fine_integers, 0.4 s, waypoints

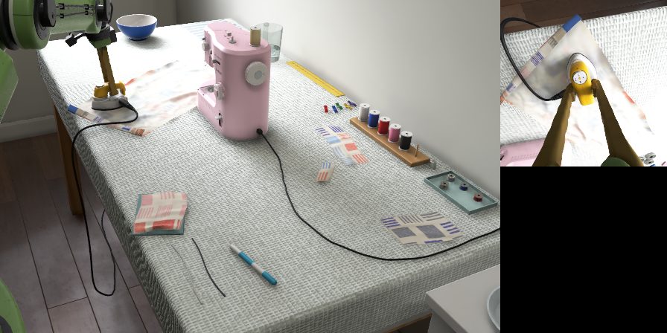R 520 933 56, 12 4 -99, -6 100 3, 31. Camera 174 -640 753, 39 76 -52, 90 -44 2
51998,93326,5603,-809,30165,531,3070

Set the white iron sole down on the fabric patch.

52017,93287,6806,-814,30167,529,89
